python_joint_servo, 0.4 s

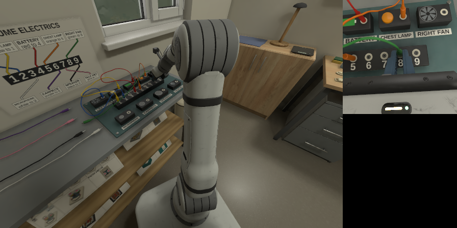R joints 16 14 102 40 39 -67, 654 -77 857, 58 26 -77, 41 -91 0, 10. Torso joints 211. Base. Camera -3 116 1244, 63 -29 -71, -42 -91 0
arm.servo_j([0.281, 0.250, 1.780, 0.706, 0.679, -1.168])
arm.gripper.move(0.010)
torso.move(0.211)
base.move(0.000, 0.000, 0.000)

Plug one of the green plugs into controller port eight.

arm.servo_j([0.281, 0.250, 1.775, 0.697, 0.685, -1.158])
arm.gripper.move(0.030)
